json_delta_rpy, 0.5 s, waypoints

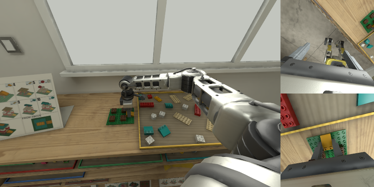R 491 -212 27, 0 1 -100, -87 49 1, 31. L 338 221 397, 0 0 -100, 0 -100 0, 110. Base. Head -33 35. Camera 114 -48 458, 69 -45 -57, -54 -84 0

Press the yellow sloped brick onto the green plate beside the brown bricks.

{"right": {"position": {"x": 0.3, "y": 0.1, "z": -2.4}, "rotation": {"roll": 0.1, "pitch": -0.1, "yaw": 0.0}, "grip": 0.41}, "left": {"position": {"x": 0.1, "y": 0.0, "z": -0.1}}, "base": {"forward": -0.1, "left": 0.0, "turn_left": 0.0}}
